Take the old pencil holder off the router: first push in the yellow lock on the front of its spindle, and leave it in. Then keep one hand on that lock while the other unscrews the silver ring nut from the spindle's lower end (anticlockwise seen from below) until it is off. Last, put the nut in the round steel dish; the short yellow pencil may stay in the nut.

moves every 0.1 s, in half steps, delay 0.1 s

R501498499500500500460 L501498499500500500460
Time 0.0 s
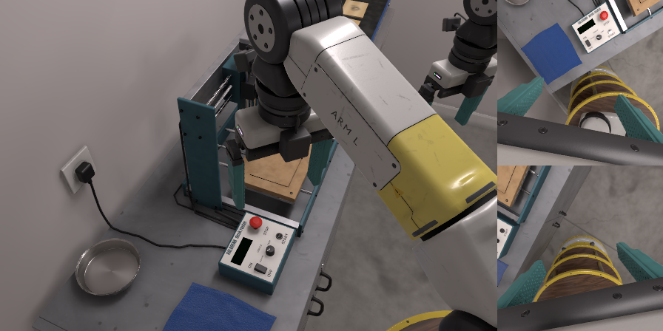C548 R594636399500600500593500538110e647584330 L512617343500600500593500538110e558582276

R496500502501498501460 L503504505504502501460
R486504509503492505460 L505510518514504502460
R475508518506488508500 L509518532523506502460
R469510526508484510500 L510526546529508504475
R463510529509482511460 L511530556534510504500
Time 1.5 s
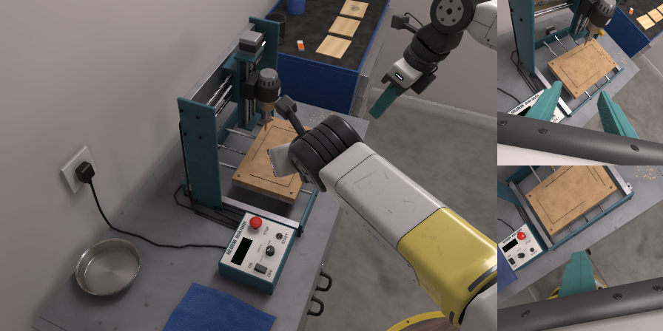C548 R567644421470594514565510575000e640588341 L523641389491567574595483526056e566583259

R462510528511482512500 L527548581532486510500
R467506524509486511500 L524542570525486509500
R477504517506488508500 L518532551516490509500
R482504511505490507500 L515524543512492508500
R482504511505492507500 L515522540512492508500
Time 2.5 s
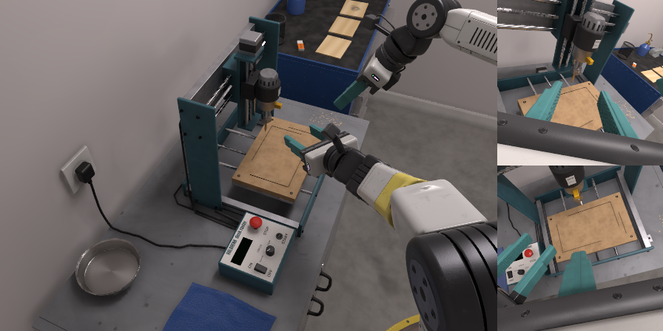C548 R550649434451586515541508591000e636593353 L530663425457535583587492549056e551586298

R463508526509482511500 L493532561511470521500
R463508526509482511500 L489530554510468519500
R462508525509480514500 L488526549511468518500
R462508525509480514500 L487522545512470516500e500570613
R463508526509482511500 L485520540511468515500e508572604
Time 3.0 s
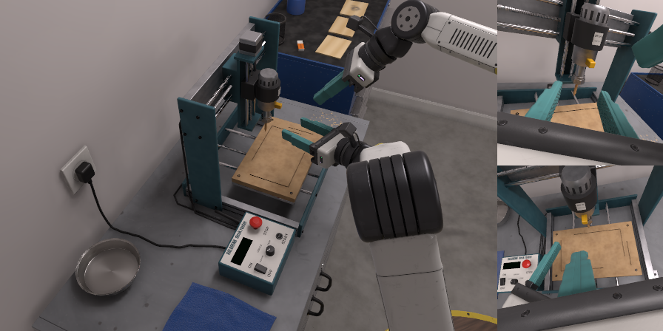C548 R540651442440579512524504597000e634598361 L528671439432520570572500570056e547599326

R467508522508486510500 L488516532509472511500
R478506515506490508500 L494510519509480508500
R488500505503494505500 L496502507506488505500
R496498499
hold
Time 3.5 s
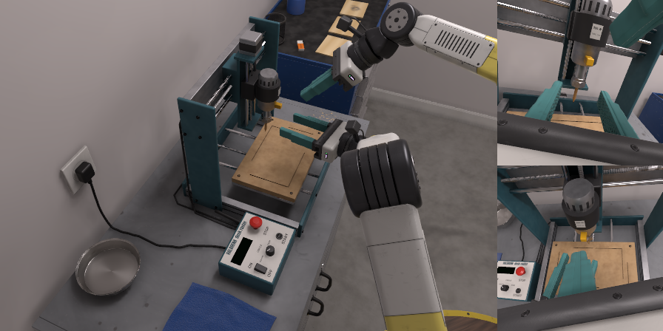C548 R534653447434574509514500599000e631605369 L526675446418510556557500582056e551613345

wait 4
R501498496
R500498494 L501496496
hold
hold
hold
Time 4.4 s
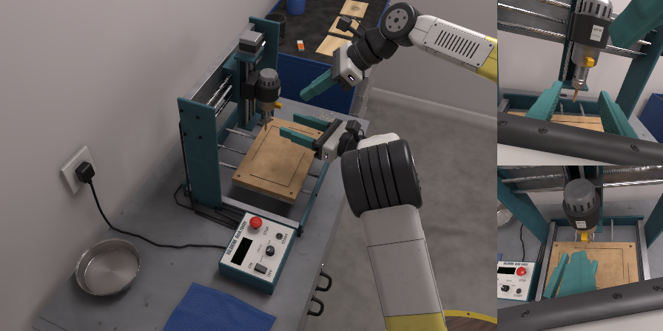C548 R534653446434574509514500599000e631605369 L526674445418510557557500582056e551612345

R496510499 L495500503500496500486
R489524501 L488502508500492500500
R482540505500498500500 L481502512500488500500
R476546506 L477502514500484500500
R469542507 L475502515500484500500
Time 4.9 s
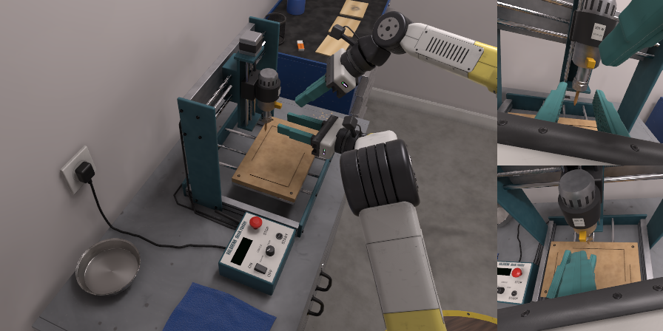C548 R530661448434574508513500599000e629608372 L522675449413511549549500587042e552617349

R465532509 L475502515500486500500
R472518507 L475502515500488500500
R482504505 L475502513501490501500
R487498502 L474502511501492501500
R489496503 L472500510
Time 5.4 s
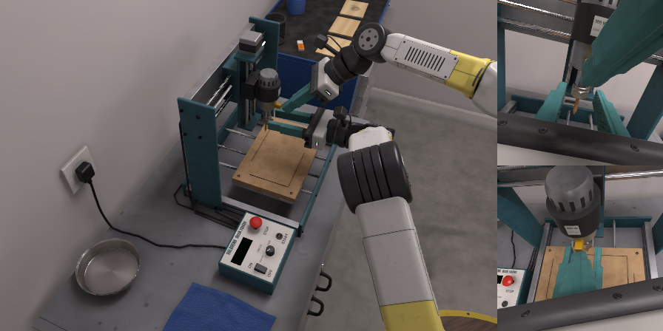C548 R523666450434575508513500599000e624612375 L515676453409510539540500592042e552623354

R489496503 L475502510
R492498500 L478500507500500500500
R490498502 L483500504
R490498502 L487500502
hold
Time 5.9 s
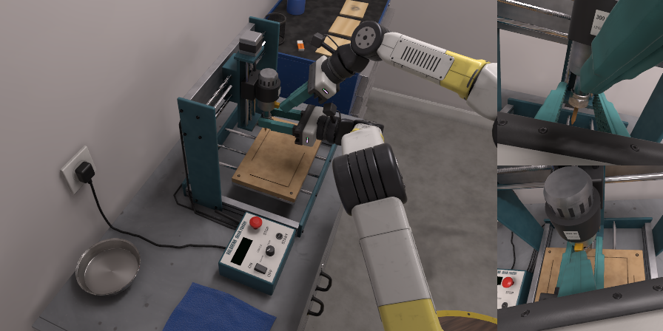C548 R522666451434575508513501599000e622614376 L510677456408510538538500592042e551625356

hold
hold
R492498500 L501500496500500500472
R493500499 L505500494500500500460
L504498496500500500460
L501498496501500499460
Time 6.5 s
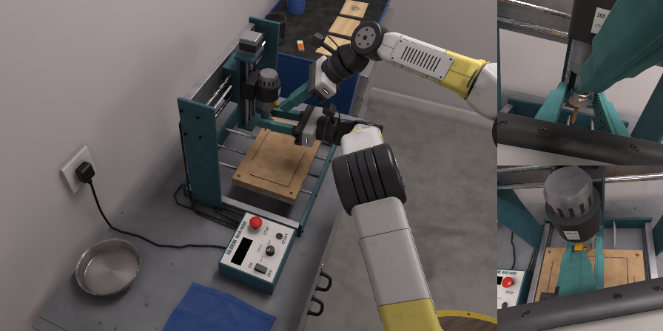C548 R522666451434575508513501599000e622614376 L510677455408510538539500592032e551626356

L498498496501500499468
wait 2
L499498499500502500500
L500498500500516500500
L500498503500530500500
L500498503500538500500e461466457
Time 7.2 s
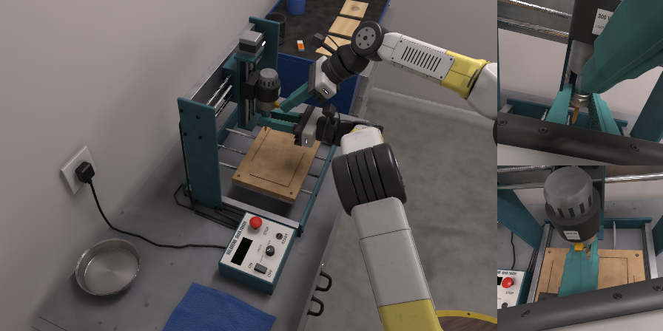C548 R522666451434575508513501599000e622614376 L510677455411510545545500589026e548622352

L500498503500538500500
L501498501500538500500
L503498503500538500500
L503498503500536500500
L503498503500536500500
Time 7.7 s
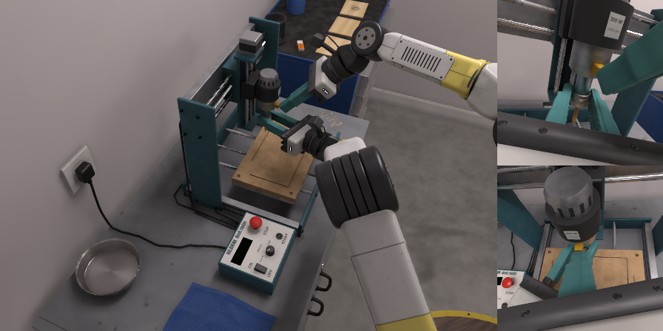C548 R522666451434575508513501599000e622614376 L510677456430510571571500570026e540614342

L503498503500536500500
L503498503500536500500
L504498504500536500500
L506498503500536500500
L506498503500536500500
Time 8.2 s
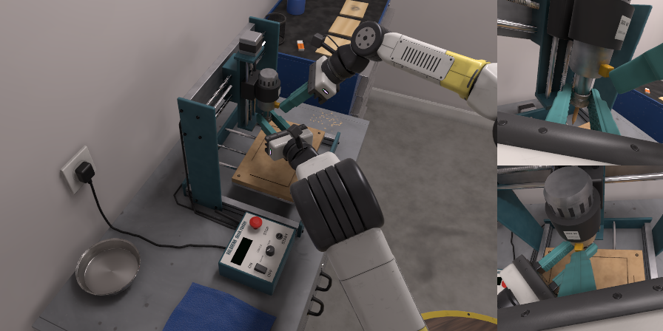C548 R522666451434575508513501599000e622614376 L511677457459510591591500541026e530610331

L506498503500534500500
L506498503500534500500e442526469
L507498501500536500500
L509500502501536499500
L509502502501534499500
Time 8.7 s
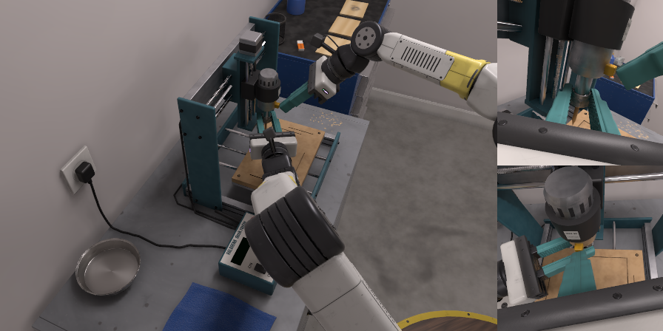C548 R522666451434575508513501599000e622614376 L512677457496510599600500504026e511617318

L510502501500534500500
L510502501500532500500
L507502501501532499500e456558492
L507504501501532499500e482536514
L507506501500522500500e498518520
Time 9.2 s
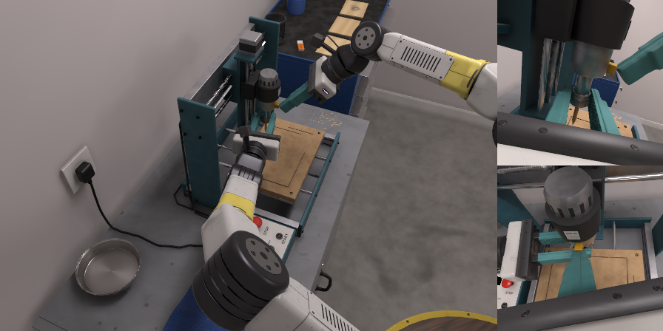C548 R522666451434575508513501599000e622614376 L513677457525510596597500474026e499630313

R496498499
L506506500499502499500
hold
R494498497
L506506500500500500512
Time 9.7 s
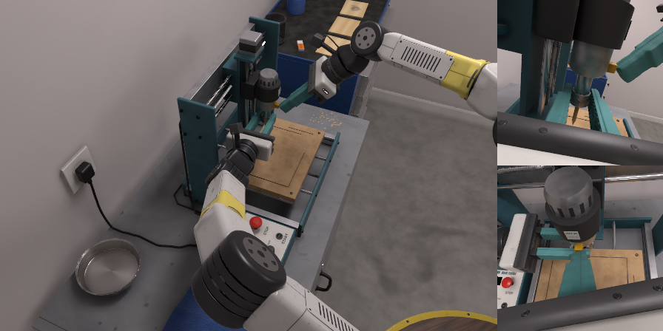C548 R522666451434575508513500599000e622614376 L513677457535510593594500465026e499631315

L506504500
L506500500499500499516
hold
L506498500
hold
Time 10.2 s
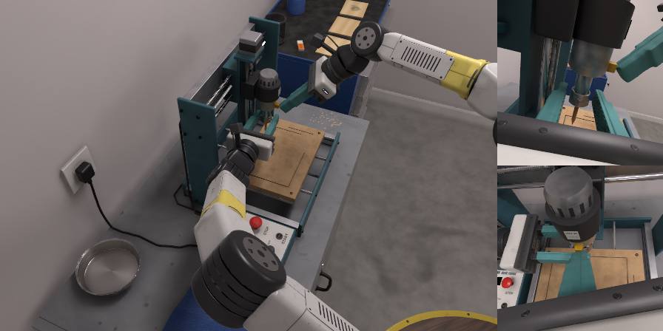C548 R522666451434575508513500599000e622614376 L514678457535510593594500465042e499631315

hold
L500496500501492501500
L497496500501478501500
L499498499500472500500e505486494
L503500497499470499500e539454516
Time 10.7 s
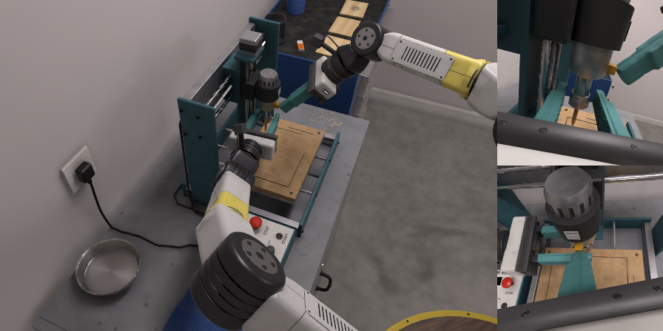C548 R522666451434575508513500599000e622614376 L513677457525510596597500475042e499629313

L501500499500468500500e560440532
L496498499500464500500
L493498499500462500500
L493496499500462500500
L494496497500460500500
